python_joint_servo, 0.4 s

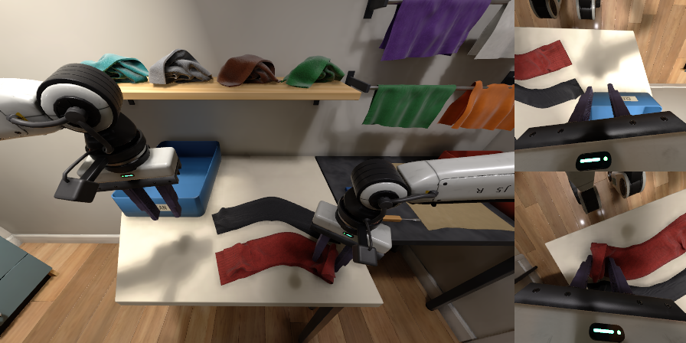R joints 112 47 -118 127 -86 69 -75, 357 -171 18, 3 4 -100, 48 88 5, 38. L joints 113 51 -96 121 -81 92 -102, 408 206 141, 16 3 -99, -16 99 0, 36. Torso joints 269. Base. Head 0 38. Camera 157 0 451, 79 0 -61, 0 -100 0
right.servo_j([1.951, 0.816, -2.061, 2.221, -1.500, 1.204, -1.308])
right.gripper.move(0.038)
left.servo_j([1.967, 0.898, -1.668, 2.113, -1.415, 1.599, -1.774])
left.gripper.move(0.036)
torso.move(0.269)
base.move(0.000, 0.000, 0.000)
head.move(-0.002, 0.659)

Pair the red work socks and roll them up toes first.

right.servo_j([1.953, 0.826, -2.066, 2.230, -1.507, 1.209, -1.307])
right.gripper.move(0.028)
